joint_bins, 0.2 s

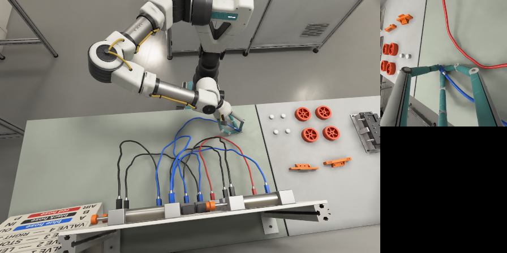R joints 105 30 -113 120 -108 34 27, 429 126 11, 19 59 -78, -24 -75 -62, 12, tips 0 -18 199, 10 2 198, -9 2 197. Torso joints 290. Base. Camera 797 -125 904, -38 3 -93, -6 100 6

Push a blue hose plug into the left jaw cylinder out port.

130 128 129 129 131 129 127 0 128 130 127 125 127 127 130 127 127 128 128 128 128
